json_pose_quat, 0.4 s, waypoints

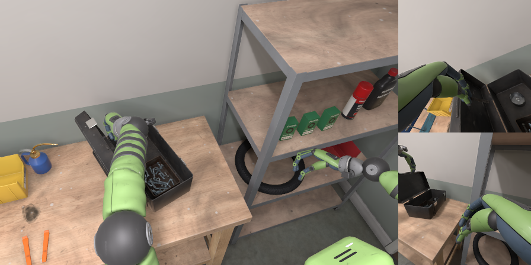R 432 -383 1161, 17 49 -86, 97 9 24, 21, tips 15 23 147, 23 59 143, 6 59 143. L 759 216 1226, 22 15 -96, -91 -33 -26, 0, tips 15 -36 146, 23 -49 144, 5 -47 143. Camera 21 234 2094, 58 -28 -76, -36 -93 6
{"right": {"position": [0.432, -0.383, 1.161], "rotation": [0.096, -0.626, -0.733, -0.249], "gripper": 0.021, "thumb": [0.015, 0.023, 0.147], "index": [0.023, 0.059, 0.143], "middle": [0.006, 0.059, 0.143]}, "left": {"position": [0.759, 0.216, 1.226], "rotation": [0.124, -0.813, 0.567, -0.050], "gripper": 0.000, "thumb": [0.015, -0.036, 0.146], "index": [0.023, -0.049, 0.144], "middle": [0.005, -0.047, 0.143]}}

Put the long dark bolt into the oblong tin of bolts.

{"right": {"position": [0.432, -0.383, 1.162], "rotation": [0.097, -0.625, -0.734, -0.248], "index": [0.023, 0.059, 0.144]}, "left": {"position": [0.744, 0.150, 1.132], "rotation": [0.110, -0.819, 0.561, -0.053], "thumb": [0.018, -0.049, 0.145], "index": [0.020, -0.039, 0.139], "middle": [0.006, -0.044, 0.141]}}
